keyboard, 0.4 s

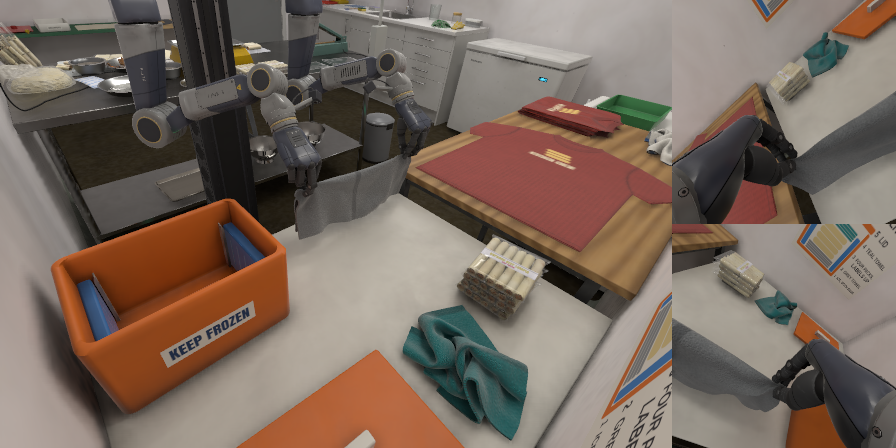R -46 414 646, 2 100 -2, 61 -3 -79, 2, tips 14 33 126, 25 48 125, 7 52 127, -10 43 56, -22 42 50. L 219 415 852, 2 100 -2, -61 3 79, 0, tips 18 -36 125, 27 -49 125, 6 -48 125, -10 -43 56, -22 -42 51. Base. Camera 597, 3 62 78, 100 -5 0

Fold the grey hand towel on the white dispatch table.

R> a18 f2 w11 q1 x2 middle 0 -1 0 L> a24 f2 w19 q1
